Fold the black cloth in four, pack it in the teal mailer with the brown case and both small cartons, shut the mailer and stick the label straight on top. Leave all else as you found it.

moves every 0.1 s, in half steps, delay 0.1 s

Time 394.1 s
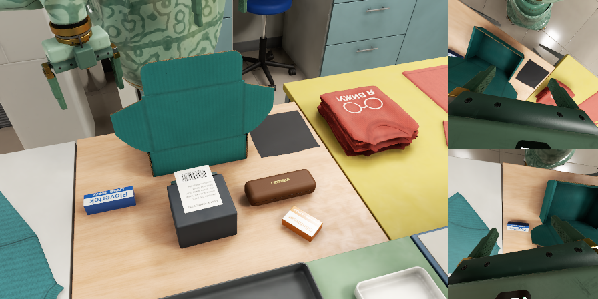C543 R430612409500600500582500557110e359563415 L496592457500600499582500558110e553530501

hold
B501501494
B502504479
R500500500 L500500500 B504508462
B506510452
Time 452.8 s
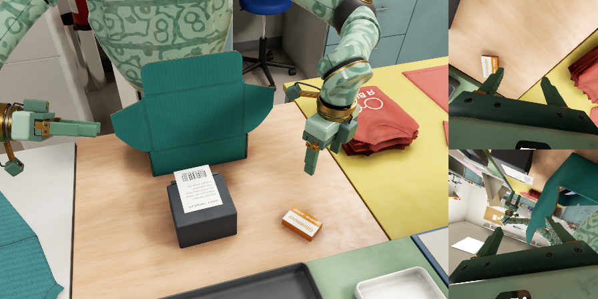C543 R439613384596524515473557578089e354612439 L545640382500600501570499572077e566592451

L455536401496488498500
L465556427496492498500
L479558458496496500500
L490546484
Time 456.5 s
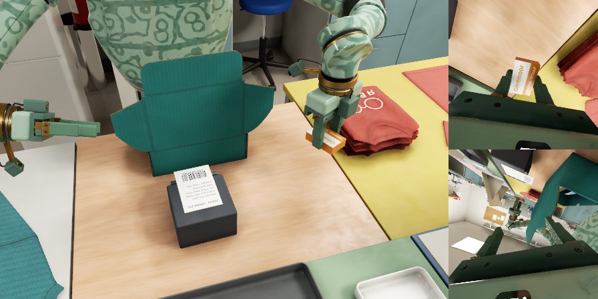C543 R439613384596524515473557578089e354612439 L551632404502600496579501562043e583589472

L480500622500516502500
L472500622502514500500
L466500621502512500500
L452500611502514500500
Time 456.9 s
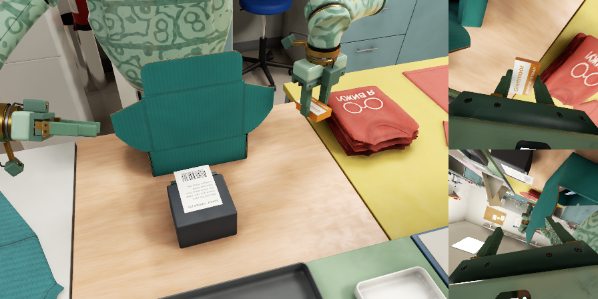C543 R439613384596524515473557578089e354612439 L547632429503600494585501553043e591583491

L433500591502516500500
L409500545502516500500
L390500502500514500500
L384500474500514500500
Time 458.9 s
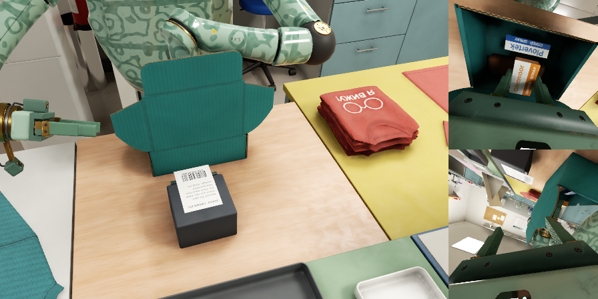C543 R439613384596524515473557578089e354612439 L478643424503600492596500526043e547601441

L502544486
L502538492e496540518
L500528498498500500510
L500514500
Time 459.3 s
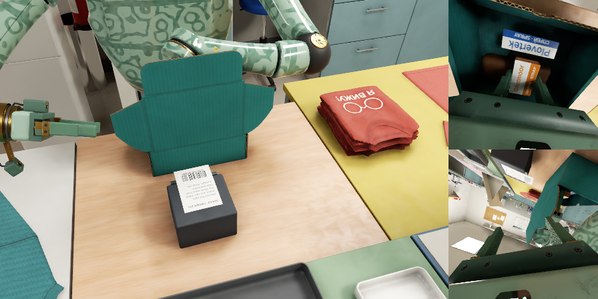C543 R439613384596524515473557578089e354612439 L479651422503600492596500526053e546609444

hold
hold
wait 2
L500480502
L502458508
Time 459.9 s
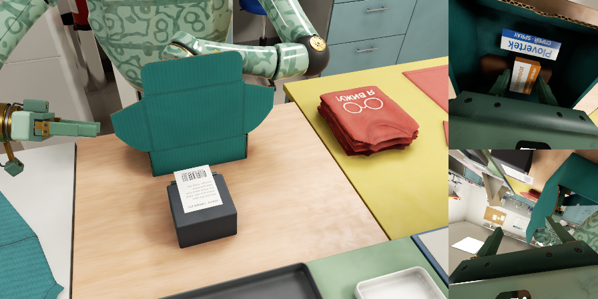C543 R439613384596524515473557578089e354612439 L479651422503600492596500526053e547608444

L508438524
L523428540
L559436539498504502500e562452517
L584456529496508502500e583478545
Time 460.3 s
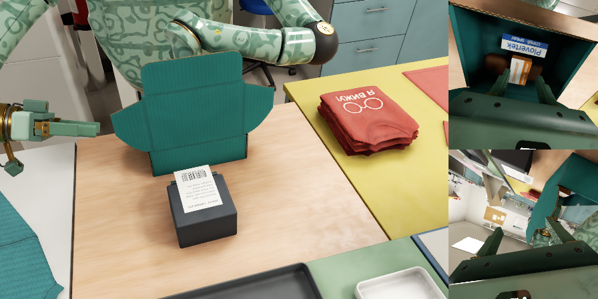C543 R439613384596524515473557578089e354612439 L482638427502600490597500526053e554596443

L564478517e555508541
Le508530520
Le488540506
L514496502498502498536e502526512
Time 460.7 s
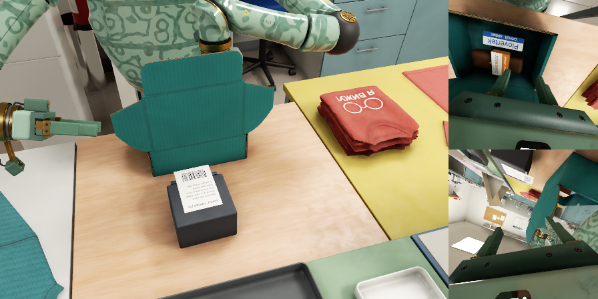C543 R439613384596524515473557578089e354612439 L493633430501599489597502523053e560601449

L562482511496506500500e549502545
L604468518494508502500e587488583
L620464522492510502500e596484607
L620464522492510500500e588482619
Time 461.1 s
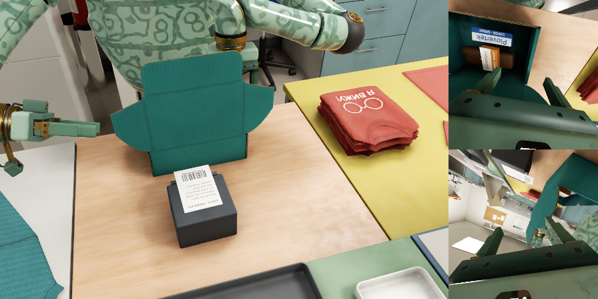C543 R439613384596524515473557578089e354612439 L508629433500599485598503518089e575600465

L620462520492510500500e578476631
L616464514490512502500e564472635
L602470492484520502500e544484621
L590476471476528502500e517504598
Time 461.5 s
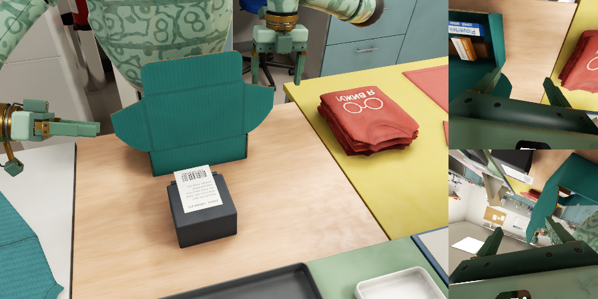C543 R439613384596524515473557578089e354612439 L533621436496597477599506509089e588596492

L567480439468536502500e489556552
L545488411460546503500e454610499
L525494402456552505500e430634469
L513496410454552507500e411628457
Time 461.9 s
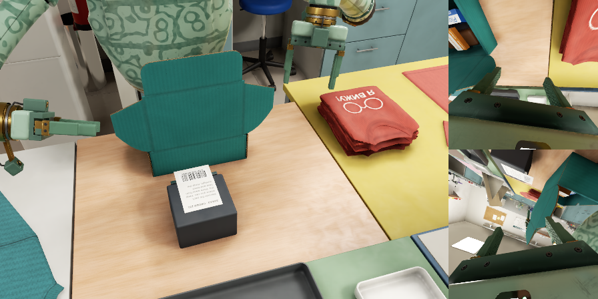C543 R439613384596524515473557578089e354612439 L546617422484589457597506477089e581615495

L499494430450554507500e401612457
L485492450448558507500e399594464
L474492470446560507500e406574469
L466490489444562507500e416556475
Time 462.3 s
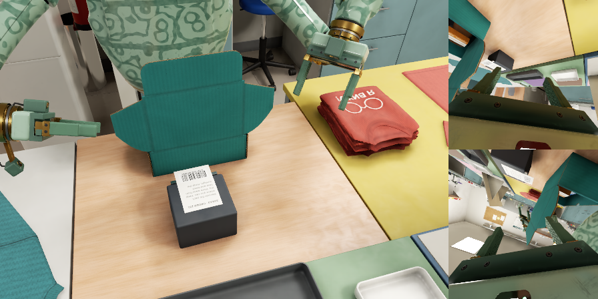C543 R439613384596524515473557578089e354612439 L546616409461572442582498443089e566631489

L464490501444562509500e432540479
L464488505444562509500e456522483
L466490507444562507500
L468490510446562507500
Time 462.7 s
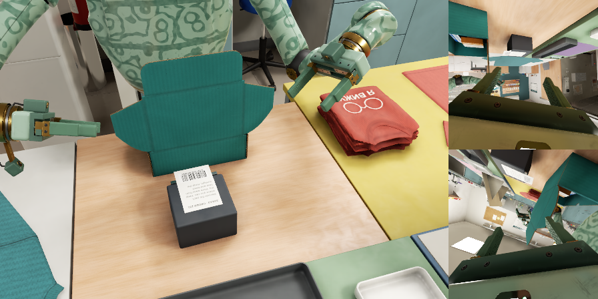C543 R439613384596524515473557578089e354612439 L539615408431545443549472418089e551640485

L476490510456552507500
L484492508468536506500
L490496506482520504500
hold
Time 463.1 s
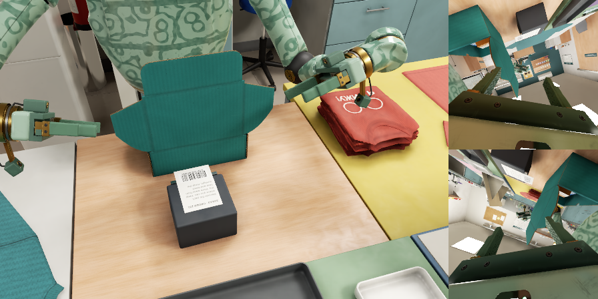C543 R439613384596524515473557578089e354612439 L534613410410524464518445419089e551639481

hold
L500500500
R498500500 L498500498
R496500496 L496500492 B498500502
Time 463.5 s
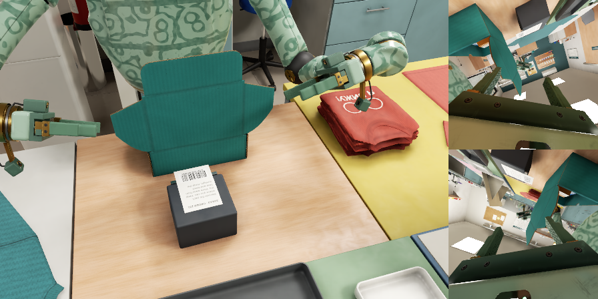C543 R439613384596524515473557578089e354612439 L533613410409524465517444419089e551639481

R492498492500502500500 L494500484500502500500 B495500505
R490498490500504500500 L492498480500504500500 B493499507
R486498486500504500500 L490498474500504498500 B491499509
R480500480500504500500 L485500466500504498500 B489499511
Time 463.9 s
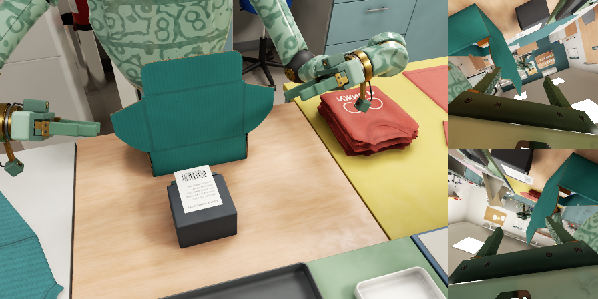C543 R439613384596524515473556578089e355612440 L533613409409524466516444419089e550637481

R480498478500506500500 L483498462500504500500 B488499512
R478498478500506500500 L481498460500504500500 B487499514
R476500474500506500500 L479498456500504500500 B486499515
R476500474500506500500 L481498454500506500500 B485499515
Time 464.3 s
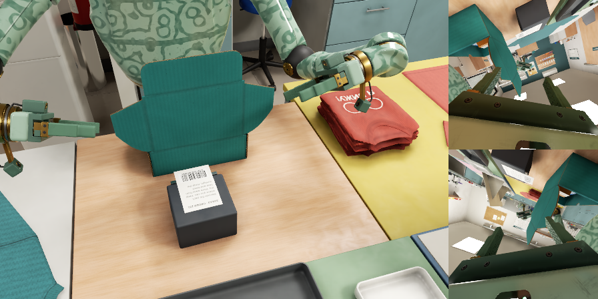C543 R439613383596524515474556578089e358611441 L533613409409524465516444419089e549634482

R476498472498506500500 L479500452500506500500 B484499516
R474498472498508500500 L479500452500506500500 B484498516
R474498474500508500500 L479498452500504500500e477476452 B484498516
R474500474500506500500 L479498452498504498500e475474452 B485499515
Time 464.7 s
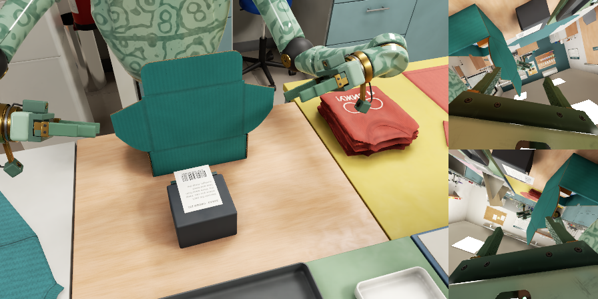C543 R438613383596524515474557578089e360609442 L533613409409524466516444418089e547629483

R478500476500506500500 L481498456498504498500 B486499514
R482500476500506500500 L483500460500504500500 B487499513
R480498480 L485500464500504500500 B488499512
R484498484500504500500 L488498470 B490499510
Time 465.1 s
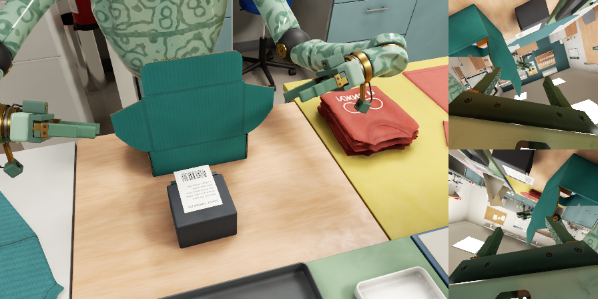C543 R438613383596524515474557578089e363608443 L533613409409524466516444419089e544623484

R488500486 L490498476500502500500 B492499508
R490500490500504502500 L492498482 B494500506
R494498494 L496500490 B496500504
L500500496
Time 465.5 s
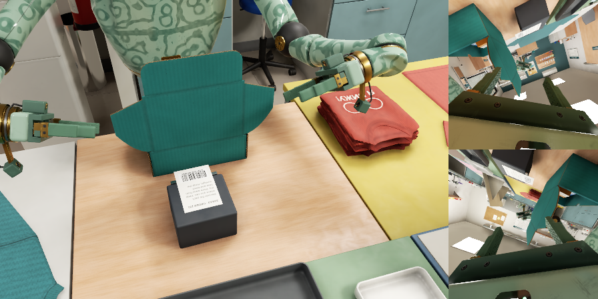C543 R438613383596525515474557578089e364607444 L533613409409524465516444419089e543619485

hold
hold
hold
hold
R502498504 L498498502
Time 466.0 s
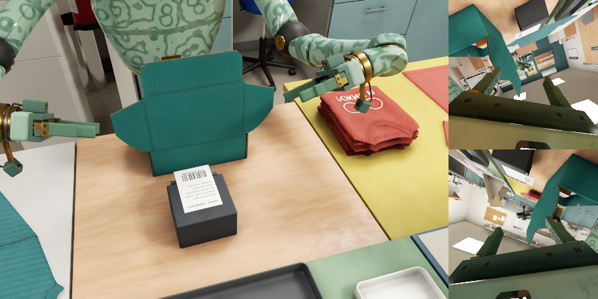C543 R439613383596524515474557578089e364607444 L533613409409524465517444419089e543619485

R504498506500498500500 L494498502
R506498508502498500500 L490500504
R508498510e506510502 L488500506
R508500512e504516506 L490498506
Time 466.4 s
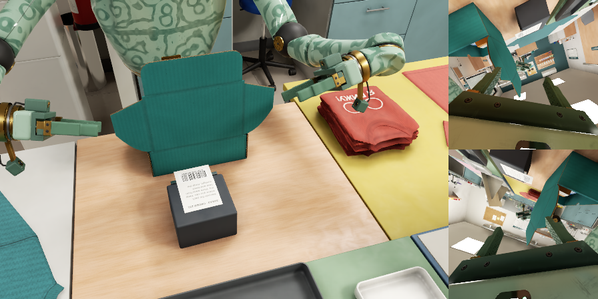C543 R440613385596524516473556578089e364608444 L531613409410524465517444419089e542621486

R506500510e502512504 L492498506
R508498508 L492500506
R510498508 L494498504
R510498508 L496498502
